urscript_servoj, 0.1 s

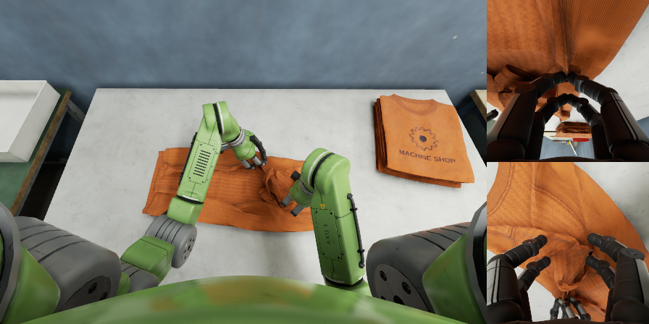R joints -11 -55 59 112 122 142 -1, 305 -168 71, 11 -3 -99, -70 71 -10, 55, tips 18 -36 146, 18 35 147, -18 35 147, -18 -35 147. L joints -20 -6 33 87 161 128 -17, 443 -53 50, 0 -47 -88, 100 -1 0, 0, tips 18 5 148, 18 -10 148, -18 -4 148, -18 5 147. Torso joints 695. Base. Head 0 63. Camera 95 -1 721, 45 0 -89, 0 -100 0
servoj([-0.1858, -0.9605, 1.0240, 1.9624, 2.1254, 2.4762, -0.0116]) # right
rq_move(144) # right
set_thumb([0.018, -0.036, 0.146]) # right
set_index([0.018, 0.035, 0.147]) # right
set_middle([-0.018, 0.035, 0.147]) # right
set_ring([-0.018, -0.035, 0.147]) # right
servoj([-0.3498, -0.1068, 0.5836, 1.5140, 2.8166, 2.2310, -0.3052]) # left
rq_move(255) # left
set_thumb([0.018, 0.005, 0.148]) # left
set_index([0.018, -0.010, 0.148]) # left
set_middle([-0.018, -0.004, 0.148]) # left
set_ring([-0.018, 0.005, 0.147]) # left
set_torso([0.695])
set_base([0.000, 0.000, 0.0000])
set_head([-0.0007, 1.1007])

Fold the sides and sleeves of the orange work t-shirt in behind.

servoj([-0.1993, -0.9167, 1.0411, 1.9296, 2.1091, 2.5453, 0.0787]) # right
rq_move(141) # right
set_index([0.018, 0.036, 0.146]) # right
set_middle([-0.018, 0.036, 0.146]) # right
set_ring([-0.018, -0.036, 0.146]) # right
set_thumb([0.018, -0.030, 0.123]) # left
set_index([0.018, 0.039, 0.110]) # left
set_middle([-0.018, 0.041, 0.109]) # left
set_ring([-0.018, -0.039, 0.110]) # left
set_base([0.000, 0.000, -0.0001])
